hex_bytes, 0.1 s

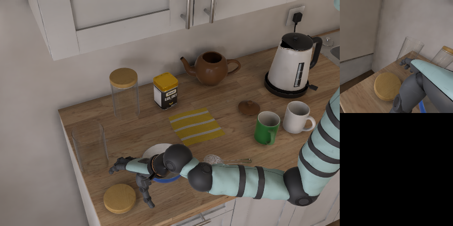R -111 966 676, -21 96 -17, -70 -3 72, 96, tips 15 -37 107, 29 131 106, 5 132 107, -19 132 103, -45 124 83. Base. Camera 1042, 0 69 72, 100 0 0

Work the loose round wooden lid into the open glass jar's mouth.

83486C8698008008000008008008008008008008007EA8167FC80A7F1800800800800800800
